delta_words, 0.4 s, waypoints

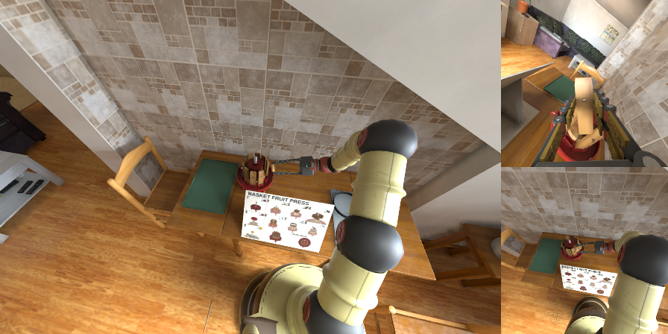R 133 712 545, -95 28 13, -6 -59 80, 35. Base. Camera 1749, 0 79 61, 100 0 0

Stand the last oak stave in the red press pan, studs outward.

R right 13 down 63 away 34 tipnear 25 cw 23 tipleft 15 close 10
